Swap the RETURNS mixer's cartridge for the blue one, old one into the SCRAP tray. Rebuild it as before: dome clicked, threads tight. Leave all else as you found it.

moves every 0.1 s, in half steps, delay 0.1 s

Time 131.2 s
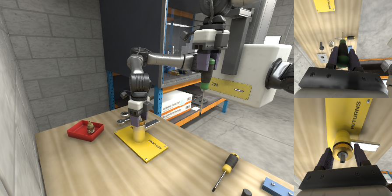C521 R493582384500600500531500595058e489518464 L549519362502600499590499544028e615460317

R500500500502394500500
R500500500502422500500
R500500498500462500500
hold
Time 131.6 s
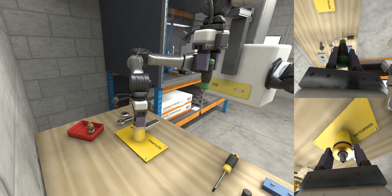C521 R493582384500600500476500597058e488519464 L549519362502600499590499544028e615460317

hold
R500500500500500500460
R500500500500500500460
R500500500500500500460
hold
R500500500500500500460
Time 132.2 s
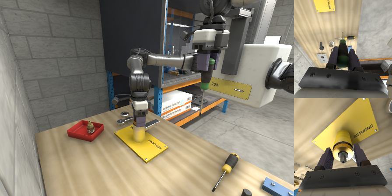C521 R493582384500600500475500597051e488519464 L549519362502600499590499544028e615460317

R500500500500500500490
R500500500500500500490
R500500500500500500490
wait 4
R500500500500540500500
R498500502500580500500e500494498
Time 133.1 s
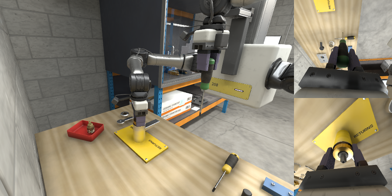C521 R493582384500600500478500597049e488519464 L549519362502600499590499544028e615460317

R498500502500604500500
R498500502500614500500
R498500502500618500500e502490500
R500500502500618500500
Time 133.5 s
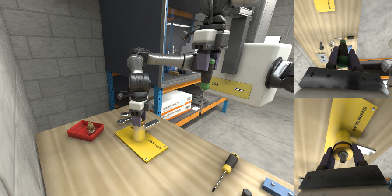C521 R493582384500600500551500586049e489518464 L549519362502600499590499544028e615460316

R500500502500618500500
R500500504500620500500
R500500504500620500500
R500500504500620500500e500490500
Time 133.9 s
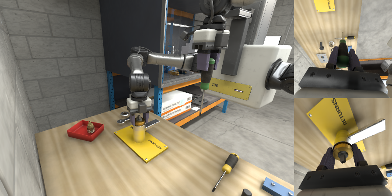C521 R493582384500600500596500528049e489517464 L549518362502600499590499544028e615461317

R500500504500618500500
R502500504500618500500
R502500504502618500500e502490498
R502500502502620500500
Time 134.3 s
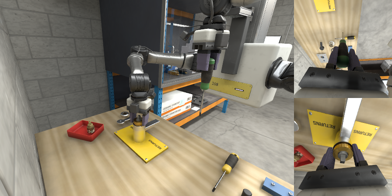C521 R493582384500600500578500437049e489515463 L549519362502600499590499544028e614460316

R502500502500620500500
R502500502500618500500
R502500502500618500500e502486496
R502500502500618500500
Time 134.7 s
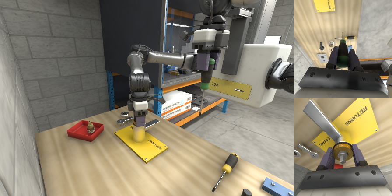C521 R493582384500600500503500400049e489513463 L549519362502600499590499544028e615460317

R502500500500620500500
R502500500500618500500
R502500500500610500500
R502500500500596500500e502488496
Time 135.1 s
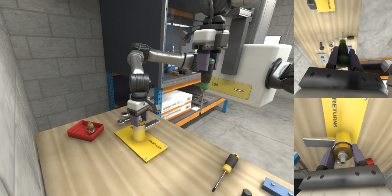C521 R493582384500600500427500432049e490512462 L549519362502600499590499544028e615460317

R502500500500558500500
R502500500500522500500
hold
hold
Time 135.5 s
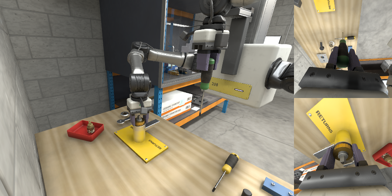C521 R493582384500600500408500462049e490511462 L549519362502600499590499544028e615460317

R502500500500500500510
R502500500500500500509
hold
hold
hold
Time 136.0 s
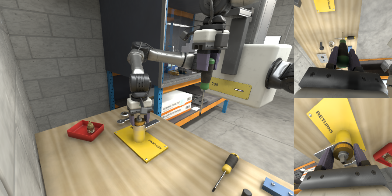C521 R493582384500600500408500462058e490511462 L549519362502600499590499544028e615460317

hold
R500500500500494500500
R500500500500460500500
R498500502500424500500
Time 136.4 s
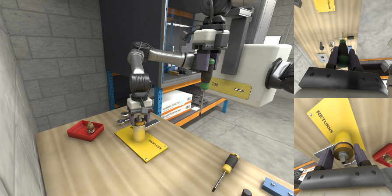C521 R493582384500600500412500452058e490511462 L549519362502600499590499544028e615460317

R498500502500398500500
R500500500500386500500
R500498500500382500500e500502500
R500500500500382500500
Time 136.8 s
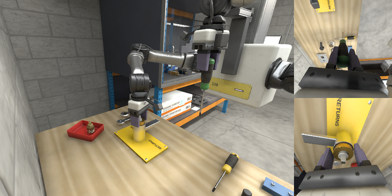C521 R493582384500600500472500404058e489513463 L549519362502600499590499544028e615460317

R500500500500380500500
R500500500500382500500
R500500500500380500500
R500500500500380500500e500502500
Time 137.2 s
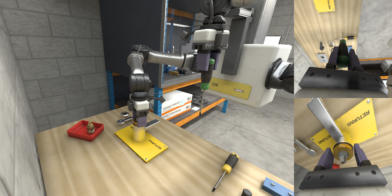C521 R493582384500600500555500416058e489515463 L549519362502600499590499544028e615461317

R500500500500382500500
R500500500500382500500
R500500500500382500500
R500500500500382500500
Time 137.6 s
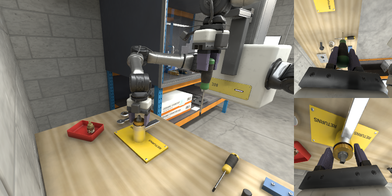C521 R493582384500600500599500486058e489516464 L549519362502600499590499544028e615461317

R500500500500380500500e500502500
R500500500500380500500
R500498500500382500500
R500500500500382498500
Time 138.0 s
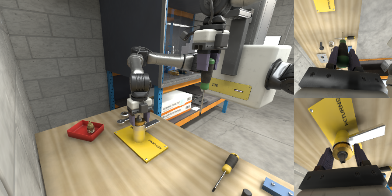C521 R493582384500600500575500566058e489518464 L549519362502600499590499544028e615461317

R500500500500380500500
R498502500500382500500e500500500
R500500500500390500500
R500500500500404500500
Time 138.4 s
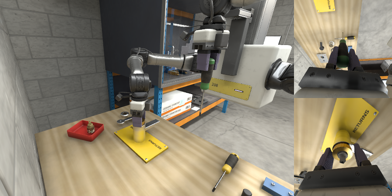C521 R493582384500600500501500600058e489518464 L549519362502600499590499544028e615461317

R500500500500440500500
hold
hold
hold
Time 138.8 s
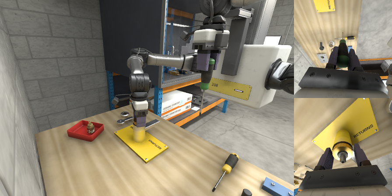C521 R493582384500600500475500597058e488519464 L549519362502600499590499544028e615461317

R500500500500500500460
R500500500500500500460
R500500500500500500460
R500500500500500500460
R500500502500500500460
R500500502500500500490
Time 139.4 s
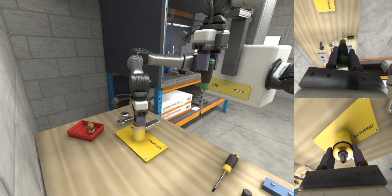C521 R493582384500600500475500597049e488519464 L549519362502600499590499544028e615461317

R500500500500500500490
R500500500500500500490
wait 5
R500500500500540500500
R500500500500580500500
R500500500500604500500e500492496
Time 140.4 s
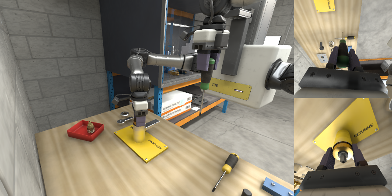C521 R493582384500600500493500600049e488519464 L549519362502600499590499544028e615461317

R500500500500614500500
R498500500500618500500
R498500502500618500500
R500500502500620500500e502490498
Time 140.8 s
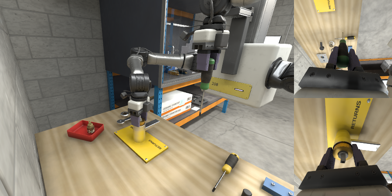C521 R493582384500600500568500573049e489518464 L549519362502600499590499544028e614460316

R500500502500620500500
R500500502500618500500
R500500502500618500500
R500500502500620500500
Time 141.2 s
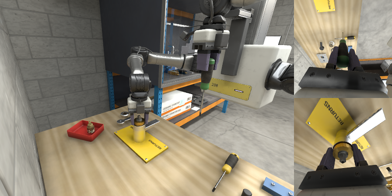C521 R493582384500600500600500497049e489517463 L549518362502600499590499544028e615461317

R500500502500620500500e500492498
R500500504500618500500
R502500504500618500500e502486498
R502500502500620500500
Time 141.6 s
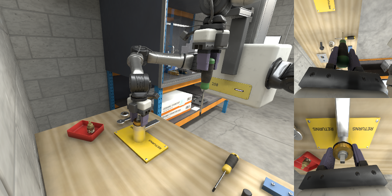C521 R493582384500600500563500422049e489515463 L549519362502600499590499544028e615460317

R502500502500620500500
R502500502500620500500
R502500502500618500500
R502500502500618500500e502486498
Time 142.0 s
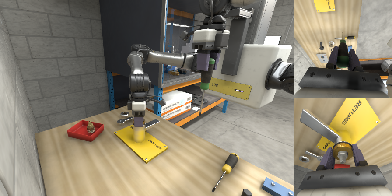C521 R493582384500600500481500402049e489514463 L549519362502600499590499544028e615461317

R502500502500616500500
R502500502500610500500
R502500500500596500500
R502500500500560500500
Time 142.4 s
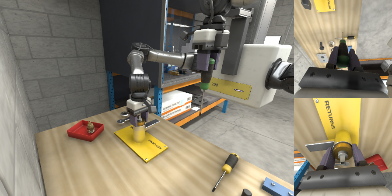C521 R493582384500600500416500446049e490512462 L549519362502600499590499544028e615461317

hold
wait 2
R502500500500500500510
R502500500500500500509
hold
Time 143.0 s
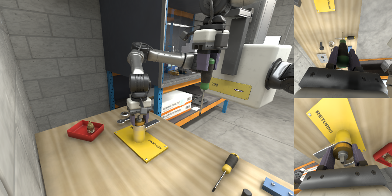C521 R493582384500600500408500462049e490511462 L549519362502600499590499544028e615461317

hold
hold
hold
R500500500500480500500
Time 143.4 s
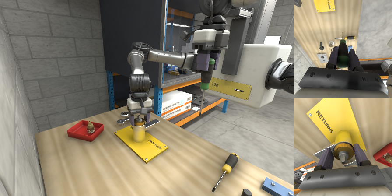C521 R493582384500600500408500462058e490511462 L549519362502600499590499544028e615461317

R500500500500444500500
R500500500500412500500e498506502
R498500500500394500500
R498500500500388500500
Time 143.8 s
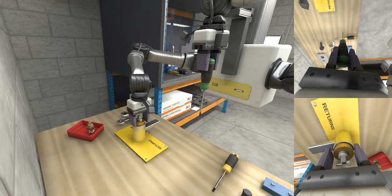C521 R493582384500600500434500425058e489513462 L549518362502600499590499544028e614460316

R500502500500386500500e500504502
R502500500500384500500
R500498500500384500500
R500500500500384498500
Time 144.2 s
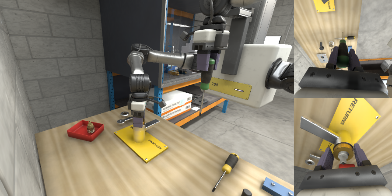C521 R493582384500600500510500401058e489514463 L549519362502600499590499544028e615460317

R500500500500384498500
R500500500500386500500e500502502
R498500500500386500500
R500500500500386500500
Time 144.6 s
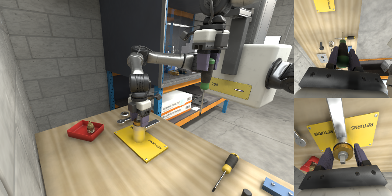C521 R493583385500600501580500441058e489516463 L549519362502600499590499544028e615461317

R500500500498384500500
R500500500500384500500
R500500500500386500500e500500500
R500500498500386500500
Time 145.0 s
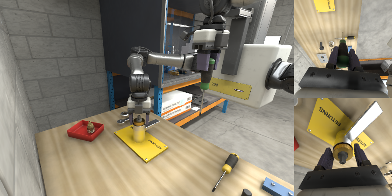C521 R493583385500600501598500520058e489517464 L549519362502600499590499544028e615461317

R500500500500386500500
R500500500500386500500
R500500500500384498500
R500500500500384498500e500500500
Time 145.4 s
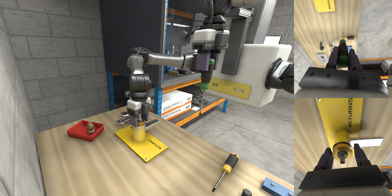C521 R493582384500600500552500586058e488519464 L549519362502600499590499544028e615460317

R500500500500386500500
R498498500500390500500
R500502500500398500500
R500500500500424500500
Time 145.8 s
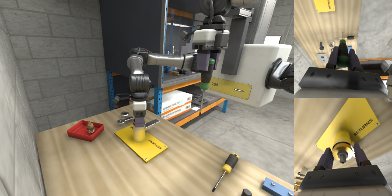C521 R493582384500600500474500597058e488520464 L549519362502600499590499544028e615460317

R500500500500462500500
R500500500500490500500
R500500500
hold
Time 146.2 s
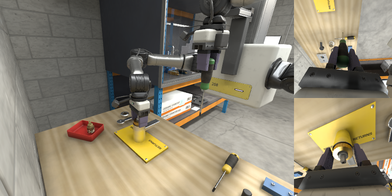C521 R493582384500600500450500587058e488520464 L549519362502600499590499544028e615460317

R500500500500500500460
R500500500500500500460
R500500500500500500460
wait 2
R500500500500500500460
R500500500500500500490
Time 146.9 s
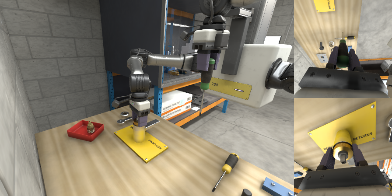C521 R493583384500600500450500587049e488520464 L549519362502600499590499544028e615460317

R500500500500500500490
R500500500500500500490
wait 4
R500500500500538500500
R500500500500578500500e500494498
R500500500500604500500
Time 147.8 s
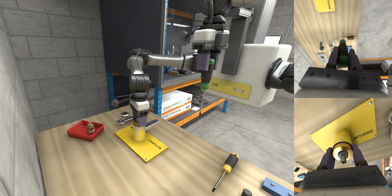C521 R493583384500600500475500597049e488520464 L549519362502600499590499544028e615460316

R500500500500612500500
R500500500500616500500e502490498
R500500500500618500500
R500500502500616500500
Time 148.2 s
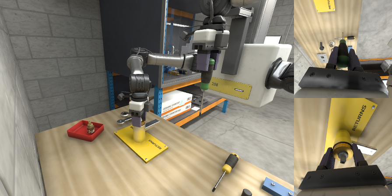C521 R493583384500600500554500584049e489518464 L549519362502600499590499544028e615461317

R498500502500616500500
R500500502500618500500
R500500502500618500500
R500500502500616500500e500492498
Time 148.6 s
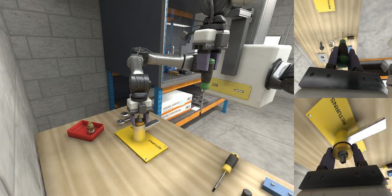C521 R493583384500600500599500516049e489518464 L549519362502600499590499544028e615461317

R500500502500616500500
R500500504500618500500
R500500504500618500500e502488500
R500500504500616500500
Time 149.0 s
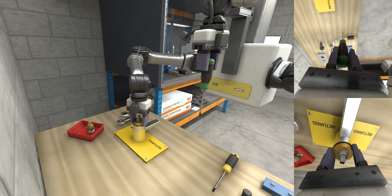C521 R493583384500600500578500437049e489516463 L549519362502600499590499544028e614460316

R502500504500616500500
R502500502500616500500
R502500502500616500500
R502500502500608500500e502488498
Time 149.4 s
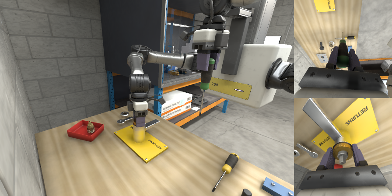C521 R493583384500600500505500400049e489515463 L549519362502600499590499544028e615460317

R502500502500600500500
R502500502500588500500
R502500502500578500500
R502500502500576500500
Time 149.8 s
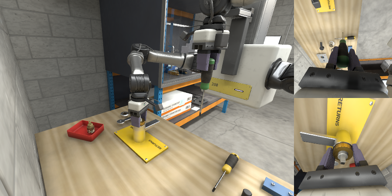C521 R493583384500600500445500417050e489513462 L549519362502600499590499544028e615461317

R502500502500572500500
R502500502500546500500
R500500502500522500500
hold
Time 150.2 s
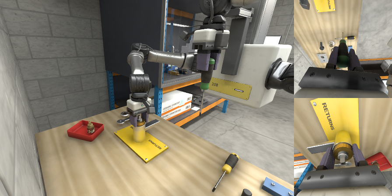C521 R493583384500600500421500438050e489513462 L549519362502600499590499544028e615461317

hold
R502500502500504500517
hold
hold
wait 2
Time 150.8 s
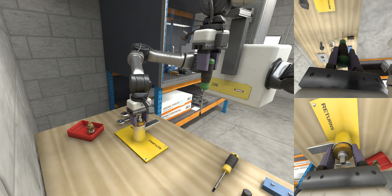C521 R493583384500600500420500440057e489513462 L549519362502600499590499544028e615461317

hold
hold
hold
hold
hold
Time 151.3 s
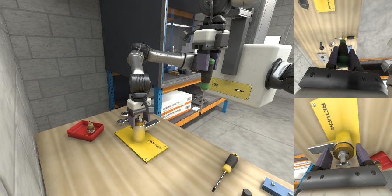C521 R493583385500600500420500440066e489513463 L549519362502600499590499544028e615461317

R500480500500500500506
R500460500
R498450500
R498456506500496500500e503474508
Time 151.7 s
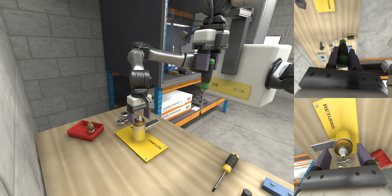C521 R493577385500600500420500440072e490511463 L549519362502600499590499544028e615461317

R490468525500480500500e502478528
R478482550500462500500
R463494581500450498500
R455500603500446500500
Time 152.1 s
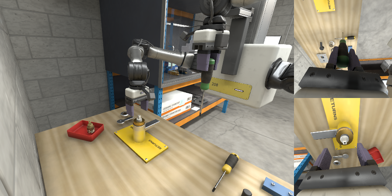C521 R489571394500600500436500423072e490507474 L549519362502600499590499544028e615460317

R452510614500446500500
R452518614502446500500
R453526612502448500500e517520604
R453532608500450500500e522520596
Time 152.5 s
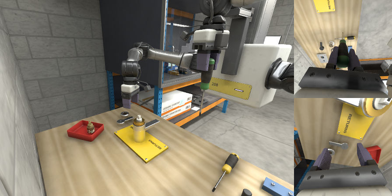C521 R479575418500600500470500405072e492512497 L549519362502600499590499544028e615460316

R453542606500450500500
R455556603502450500500
R463572585500454500500
R472580566500460500500
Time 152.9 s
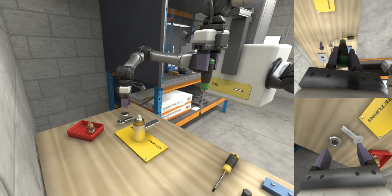C521 R470586439500600500505500400072e497519513 L549519362502600499590499544028e615460316

R483576541500470500500
R490562519500480502500
R496536506500490502500
hold
